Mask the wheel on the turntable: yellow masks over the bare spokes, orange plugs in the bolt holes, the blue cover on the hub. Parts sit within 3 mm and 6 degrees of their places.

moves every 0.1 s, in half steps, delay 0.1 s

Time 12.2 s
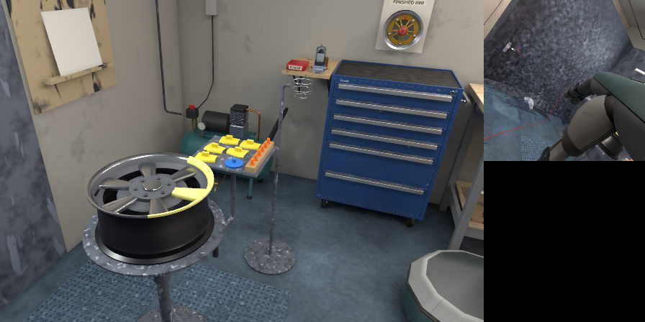C528 R714628507467588465434452443096t515488623i521606624m504606625e703532503

hold
Rm500498500
Ri498500500m500481499
Ri496500500m500456485
Ri495500500m501444462
Rm502458456
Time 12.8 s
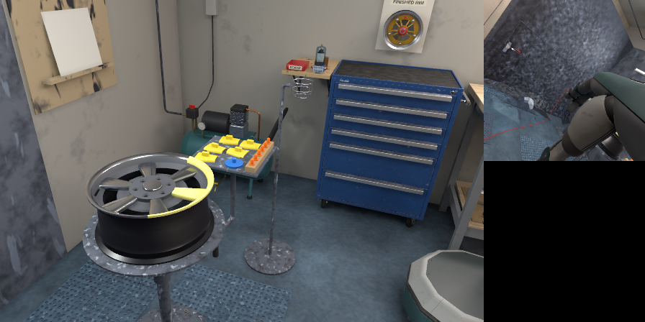C528 R714628507467588465434452443076t515488623i517605624m505553600e703532503

Ri498500500m502481468
Rm501496486
Rm501499493
Rt500501500i499499500m500500495
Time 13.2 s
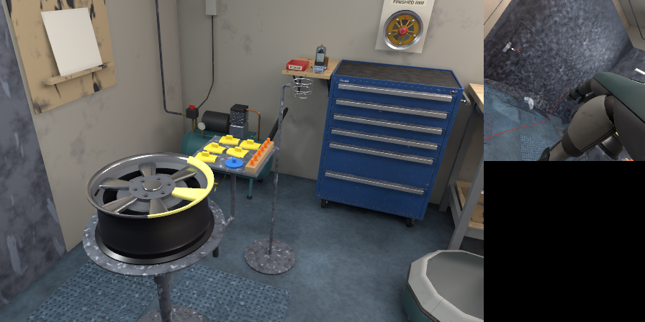C528 R714628507467588465434452443072t515488623i516605624m506544578e703532503

R491508493498502498500t500511501i499489501
R476518483495506493500t500514501
R452524476491512489500t500515501i500486501
R429520473490520485500t500513500i500487500
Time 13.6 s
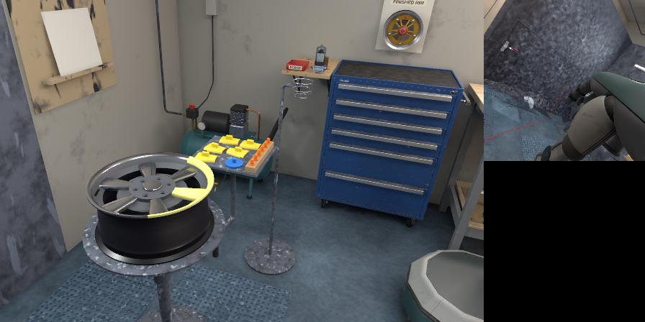C528 R707632503470588463427454449049t515503624i515591625m506544574e701530504

R408510481488528482500t500513500i500487500
R392498495486534480500t500513500i500488500
R386484513486538478500t500512500i500488500
R386474527486538478500t500510500i500489500
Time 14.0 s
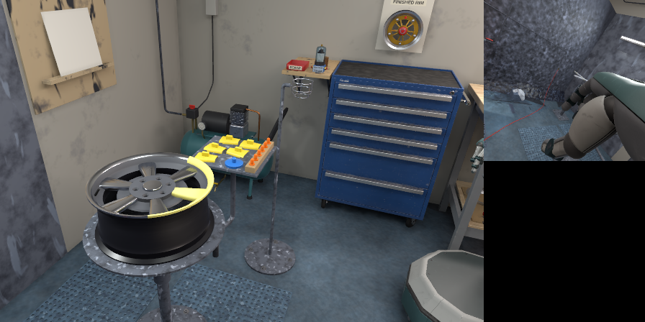C528 R687632502473588461413461471029t515516624i515577625m506544574e692518512

R392466542488540480500t500508500i500495500
R397460554488540482500t500502500i500496500
R403456567486540484500t500503500
R410452576486540484500t500504499i500494499
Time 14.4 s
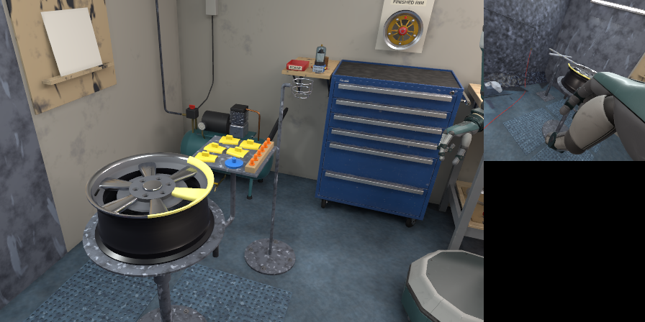C528 R663623514474588460404473505019t515523624i515570625m506544574e683502527

R419448587486540484500t501516496i502483496m500500497
R428446594486540486500t500507499i501493499m500500499
R438444601486542486500t500497501i500504501m500500501
R447444606486542486500
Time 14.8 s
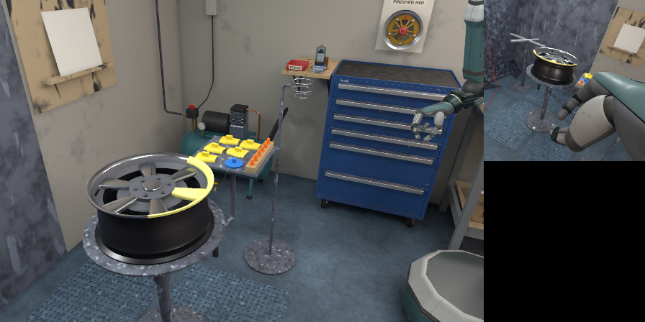C528 R650613531471586458407484532007t516531623i516562624m506543573e681486544

R459442610485540488500i499507501
R468442613485542490500
R480442616485542490500
R490442618485542490500
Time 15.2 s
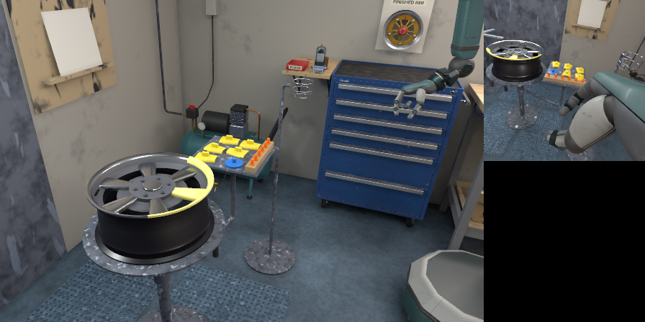C528 R642599557465584458422499563016t515525624i515569625m506544574e686471561

R502442615485542492500
R513442614485542492500
R521444613485542494500
R529444610485542494500
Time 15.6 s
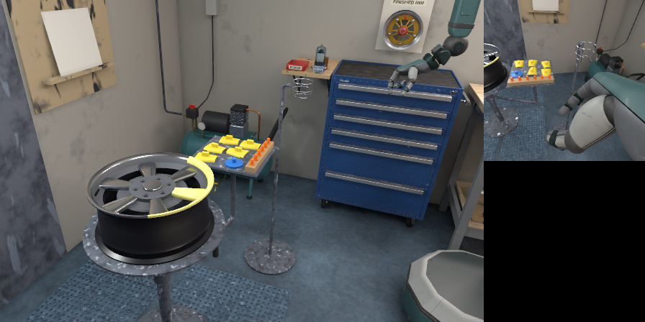C528 R645586580456580460445512583016t515525624i515569625m506544574e696457574

R540446605485542494500
R548448600484542496500
R555452595484542496500
R560454588484542496500
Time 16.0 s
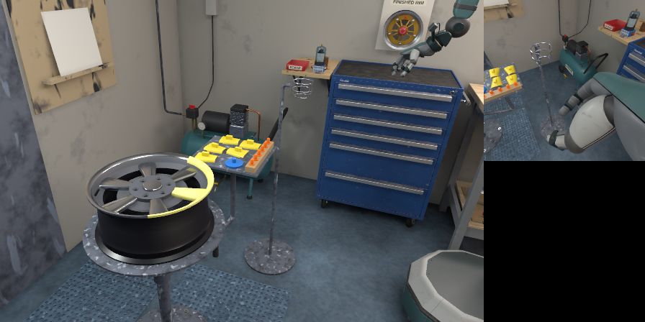C528 R655575600447577465473524593016t515525624i515569625m506544574e709445583

R559458576486538498500
R557464563488534499500
R547474546490526499500
R536482533492520499500
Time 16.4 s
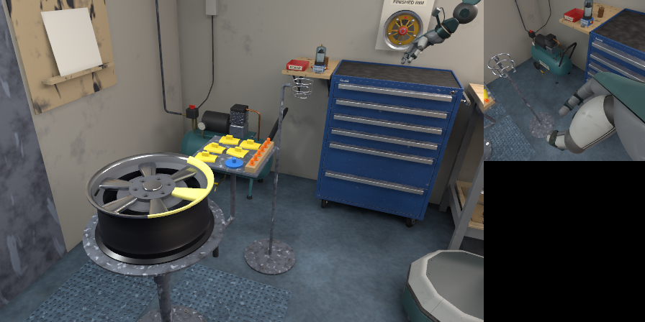C528 R664569611440575471493532595016t515525624i515569625m506544574e721438585

R524490521496512500500
hold
hold
hold
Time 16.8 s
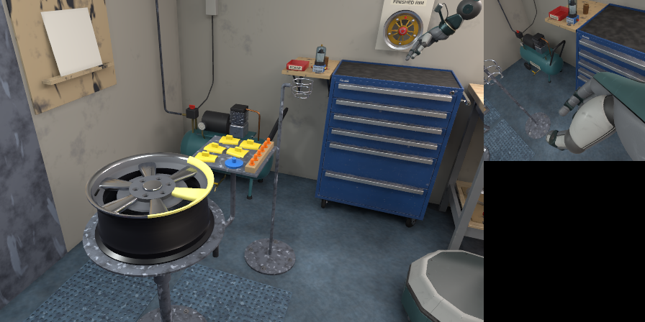C528 R667567614439574472498534594016t515525624i515569625m506544574e724437586

B500500501
B501500505
B502500514
B503500525
B503500534
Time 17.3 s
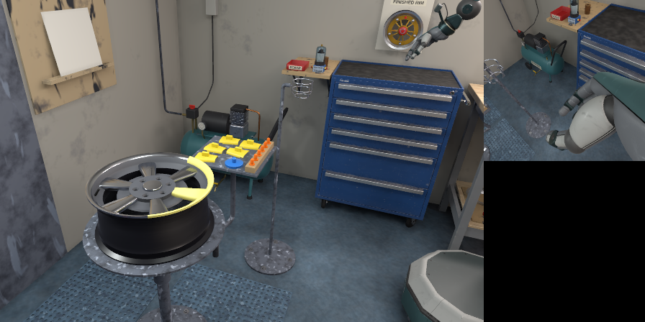C528 R664568610440574470495534594016t515525624i515569625m506544574e722437584

B504500543
R500500498 B506500551
B507500558
B507500565
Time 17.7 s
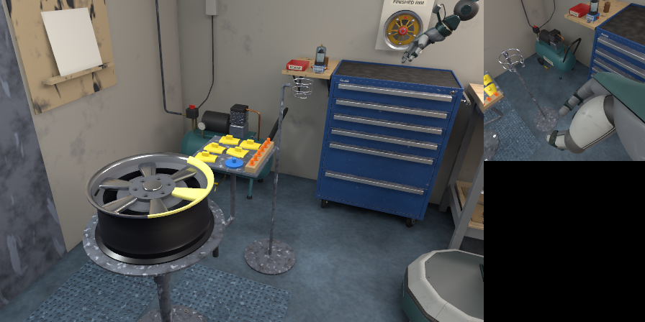C528 R655568594445574462481534592016t515525624i515569625m506544574e716437577

B507501571
R500498498 B508501576
B509501579
B510501582
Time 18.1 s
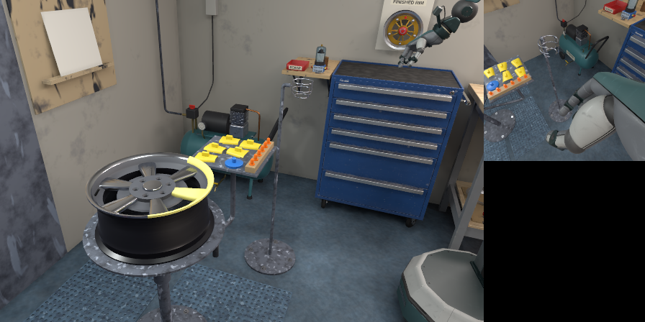C528 R646567568455574450461534586016t515525624i515569625m506544574e709437564

B509501583
B509501582
B509501583
B509501581
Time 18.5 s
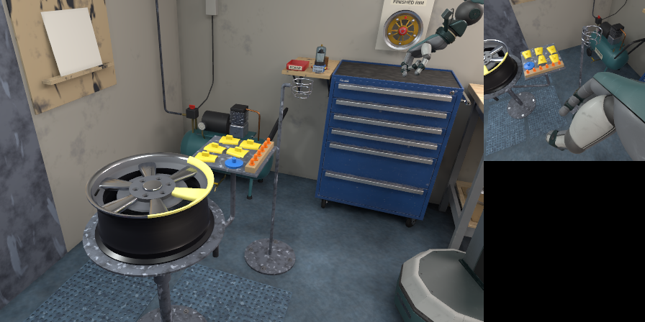C528 R642567537468574441441534574016t515525624i515569625m506544574e704437549

B508501577
B508501572
B508501567
B507501561
